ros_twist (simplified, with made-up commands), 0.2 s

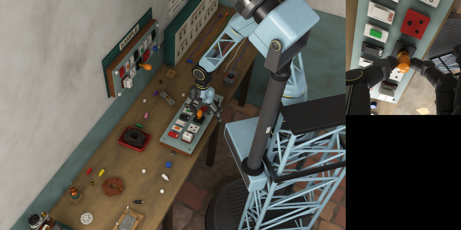R 343 288 899, 0 0 -100, -40 -91 0, 20, tips 0 -23 175, 30 95 176, 0 21 177, -30 96 176. Camera -799 734 2347, 61 -17 -77, -26 -97 1

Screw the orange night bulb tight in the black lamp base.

twist: {linear: {x: 0.000, y: 0.000, z: 0.000}, angular: {x: 0.00, y: 0.00, z: 0.00}}
gripper: {position: 0.005}
thumb: {thumb_x: 0.000, thumb_y: -0.045, thumb_z: 0.025}
index: {index_x: 0.000, index_y: 0.000, index_z: 0.000}
middle: {middle_x: 0.000, middle_y: 0.060, middle_z: 0.039}
ring: {ring_x: 0.000, ring_y: 0.000, ring_z: 0.000}
